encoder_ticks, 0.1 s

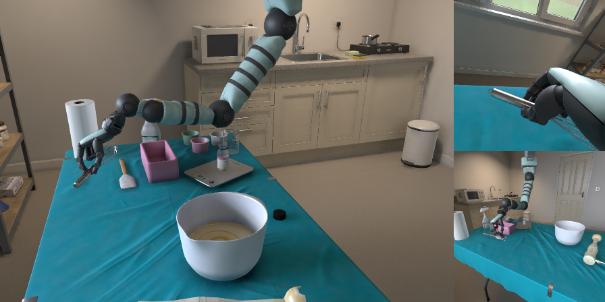R joints 21 34 75 15 -67 27, 651 -259 118, 30 21 -93, 55 -83 -1, 14, tips 15 31 124, 22 60 125, 5 60 126, -12 42 56, -27 39 52. Torso joints 324. Base. Camera 1159 764 606, -70 -61 -38, -66 75 -1
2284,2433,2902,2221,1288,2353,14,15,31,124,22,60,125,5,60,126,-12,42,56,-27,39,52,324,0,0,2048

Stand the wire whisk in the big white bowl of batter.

2234,2471,2904,2305,1249,2312,0,17,54,116,21,51,122,5,47,120,-12,42,56,-27,40,51,324,0,0,2048
